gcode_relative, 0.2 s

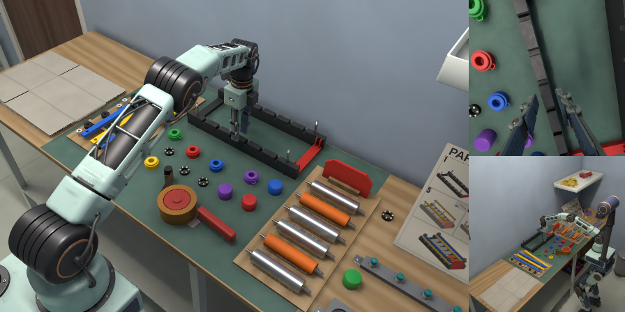R 695 95 76, 0 0 -100, 100 0 0, 36. Base. Camera -99 -469 924, 57 42 -70, 61 -79 2

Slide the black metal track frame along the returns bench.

G91 G1 X-0.1 Y-0.3 Z-11.7
